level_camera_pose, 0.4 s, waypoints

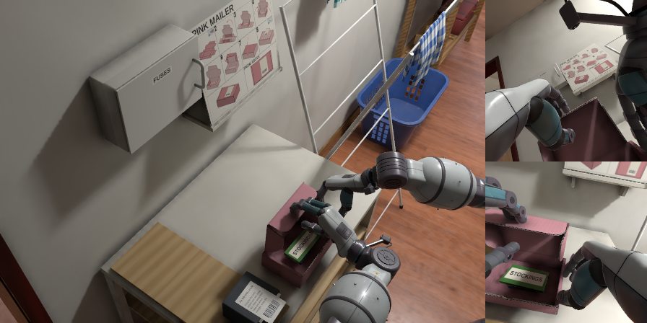R 269 1230 948, -23 93 -28, -71 3 70, 31, tips 21 32 154, 30 84 155, 6 83 155. L 175 1136 862, -66 52 55, 42 85 -31, 39, tips 21 -31 153, 30 -90 153, 6 -92 153. Base. Camera 2094, 0 73 69, 100 0 0
R567808487477593472429503570031t500500500i500500500m500500500 L544784466434552555542585469039t500500500i500500500m500500500 B500500500

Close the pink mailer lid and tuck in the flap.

R567810486477594473429503570041t496490501i500499500 L543787466434551555541586470040t500501500i498502500m500500501
